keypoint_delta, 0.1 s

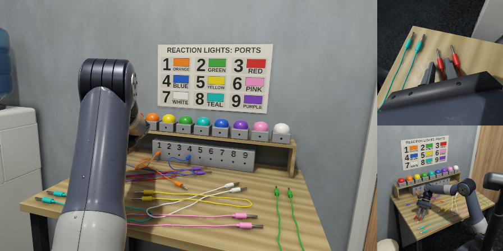R -307 330 738, -64 74 -20, -30 0 95, 26. Base. Camera 1175, 1 20 98, 100 -3 0

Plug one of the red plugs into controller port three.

R500508500492500525508500475 B500500500
